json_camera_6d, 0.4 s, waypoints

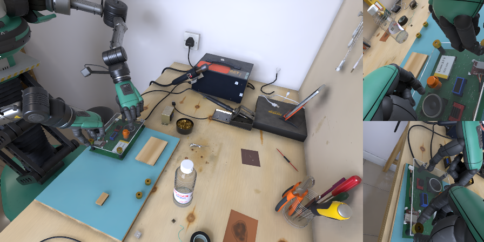R -284 59 669, -7 77 64, 63 -46 63, 5, tips 12 32 125, 18 59 125, 6 45 75, -10 41 66, -22 40 59. L -192 -1 755, -8 77 64, -54 -57 62, 31, tips 15 -15 125, 15 -79 125, 6 -43 74, -10 -40 66, -22 -39 60. Base. Camera 558, 7 -77 -64
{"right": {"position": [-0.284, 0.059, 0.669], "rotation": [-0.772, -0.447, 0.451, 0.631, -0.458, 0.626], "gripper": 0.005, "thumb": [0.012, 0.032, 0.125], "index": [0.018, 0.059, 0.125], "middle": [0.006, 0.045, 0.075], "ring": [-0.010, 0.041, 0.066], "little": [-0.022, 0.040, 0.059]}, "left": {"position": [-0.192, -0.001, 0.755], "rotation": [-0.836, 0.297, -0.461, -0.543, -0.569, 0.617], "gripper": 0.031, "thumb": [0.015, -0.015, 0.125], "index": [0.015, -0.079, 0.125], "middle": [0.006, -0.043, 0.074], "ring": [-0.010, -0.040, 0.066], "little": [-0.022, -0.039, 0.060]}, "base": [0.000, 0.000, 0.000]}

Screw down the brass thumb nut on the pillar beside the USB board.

{"right": {"position": [-0.284, 0.058, 0.669], "rotation": [-0.772, -0.448, 0.451, 0.631, -0.458, 0.626], "gripper": 0.011, "thumb": [0.017, 0.027, 0.124], "index": [0.015, 0.064, 0.125], "middle": [0.006, 0.044, 0.074], "ring": [-0.010, 0.041, 0.067], "little": [-0.021, 0.040, 0.059]}, "left": {"position": [-0.192, 0.004, 0.762], "rotation": [-0.835, 0.300, -0.461, -0.544, -0.574, 0.612], "gripper": 0.032, "thumb": [0.015, -0.014, 0.124], "index": [0.015, -0.079, 0.125], "middle": [0.006, -0.043, 0.074], "ring": [-0.010, -0.040, 0.066], "little": [-0.021, -0.039, 0.060]}, "base": [0.000, 0.000, 0.001]}
